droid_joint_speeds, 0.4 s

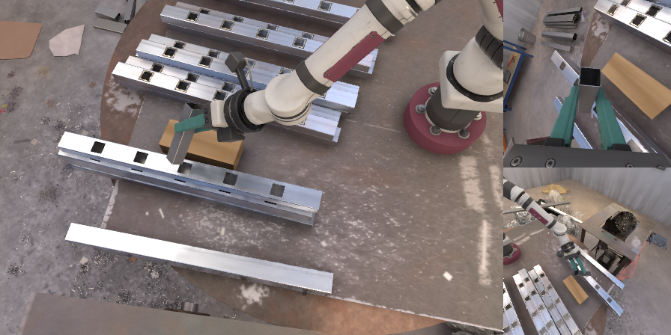R joints 60 34 99 -87 33 -23, 183 -540 194, -11 -74 -67, -39 65 -65, 24. Camera 513 -358 815, -39 -8 -92, -13 99 -3

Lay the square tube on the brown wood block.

[0.09, 0.06, 0.10, -0.08, -0.11, 1.68, 1.00]
